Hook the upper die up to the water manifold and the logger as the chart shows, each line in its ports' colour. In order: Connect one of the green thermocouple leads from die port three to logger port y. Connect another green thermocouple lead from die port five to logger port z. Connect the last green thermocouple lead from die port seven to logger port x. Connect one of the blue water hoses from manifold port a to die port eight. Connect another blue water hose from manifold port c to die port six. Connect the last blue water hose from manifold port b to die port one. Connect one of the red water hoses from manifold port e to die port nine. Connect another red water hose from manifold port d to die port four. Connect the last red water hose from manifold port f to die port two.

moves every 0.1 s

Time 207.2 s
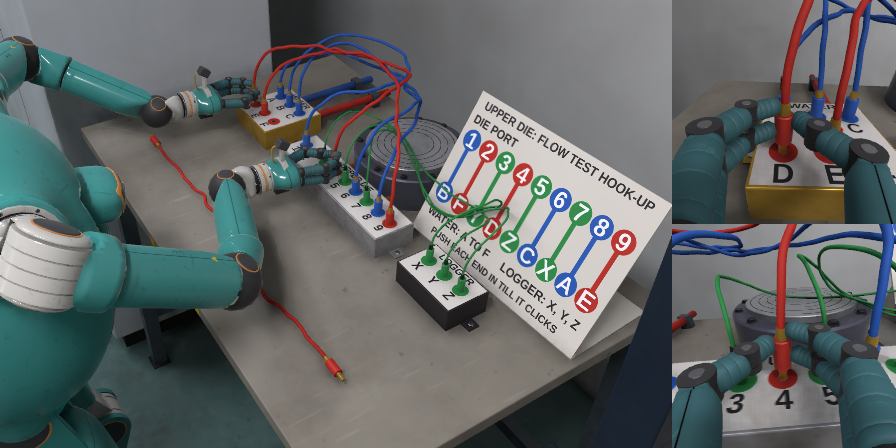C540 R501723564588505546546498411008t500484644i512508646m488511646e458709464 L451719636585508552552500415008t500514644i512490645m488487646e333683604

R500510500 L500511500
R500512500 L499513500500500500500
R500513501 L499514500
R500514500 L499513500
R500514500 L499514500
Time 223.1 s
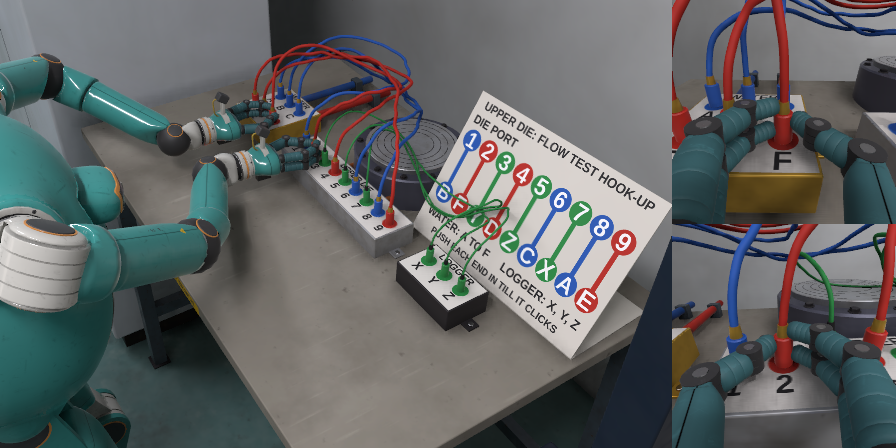C540 R490727581588505547547495412008t500486645i512510646m488512647e440706483 L463723617585505553553503415008t500513644i512489645m488487646e346691601

hold
R501505500 L500504500
R501498500 L500498500
R500497500 L500497500
R500498500 L500498500
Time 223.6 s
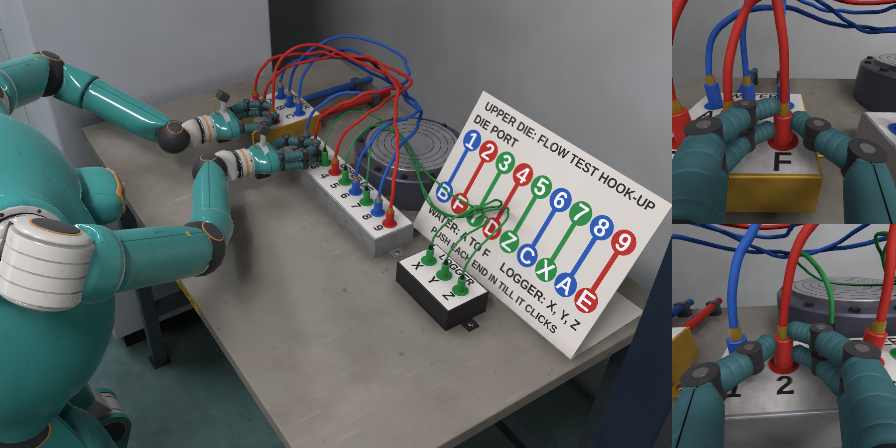C540 R490727581588508546547494412008t500486645i512510646m488512647e442707482 L463723617585508552552503415008t500513644i512489645m488486646e346690602

R500502500 L500501500
R500505500 L500505500
R500506500
hold
L500505500
hold
R500505500t500528485 Lt500475486
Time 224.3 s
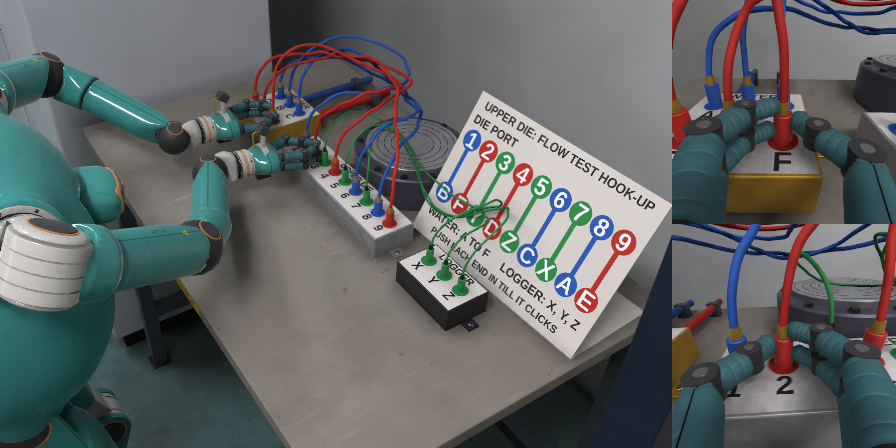C540 R490727581588507546547495412008t500486645i512510646m488512647e441706482 L463723617585507552552503415008t500513644i512489645m488486646e346690602

R500503500t500521490i500486493m500483492 L500503500t500482491i500513494m500516493
R499500499t500506497i500499498m500496497 L499500499t500496498i500501499m500504498
R494495496t500495500i500508500m500506499 L494496496t500506501i500493501m500495500
R488490492t500493501i500509501m500507500e507503493 L488490493t500508501i500492501m500494500
R481482488t500493501i500510501m500508500e509503491 L481482488t500508501i500491501m500494500
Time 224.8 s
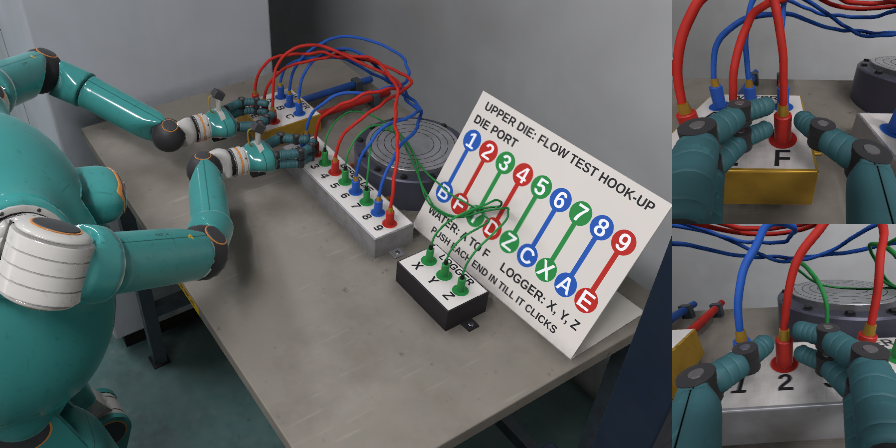C540 R488725580588508546547495412015t500483645i512515646m488516646e443708480 L461721615585508552552503415016t500517645i512484646m488484646e343689603

R478478486t500496501i500505501m500504501 L478478486t500504501i500496501m500496501
R475472485 L475472485m500499500
R474464484 L474464484
R476463485500501500500e505497498 L477462485
R480466487e500499501 L481465488
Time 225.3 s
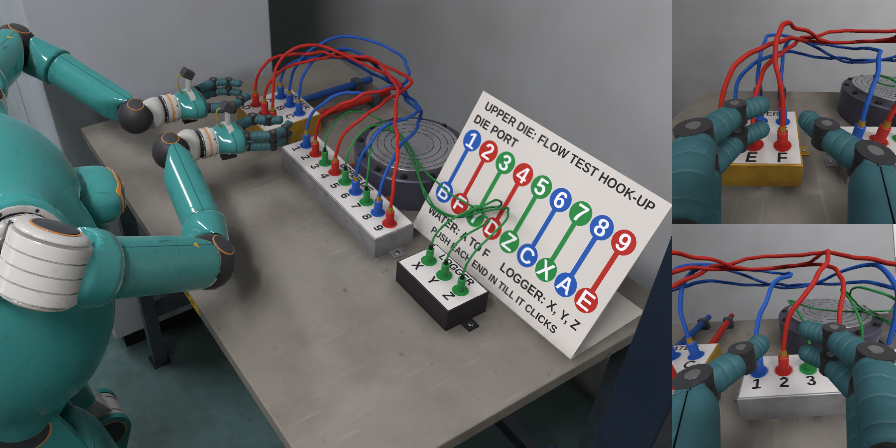C540 R473706572588508547547494412024t500479646i512520647m488520647e446709476 L446703607585508552552503415024t500521646i512480647m488480647e333676605

R485470491e494503502 L486470491
R489475493 L489476493
R492481495 L492481495
R495486497 L495487497
R497494498 L498494498
